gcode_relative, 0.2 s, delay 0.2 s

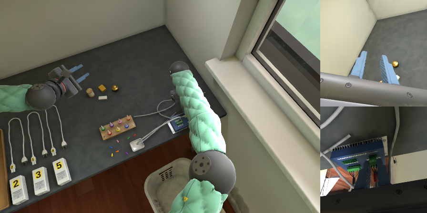R 950 -263 824, -41 -34 -85, 66 -75 -2, 15. L 879 176 1062, 90 -11 -41, -38 -65 -66, 30. Camera 469 -287 1722, 45 15 -88, 29 -96 -2

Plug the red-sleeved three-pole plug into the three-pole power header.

T1 G91 G1 X-0.5 Y-0.4 Z-0.2 A0.0 B0.0 C0.0 S0.0
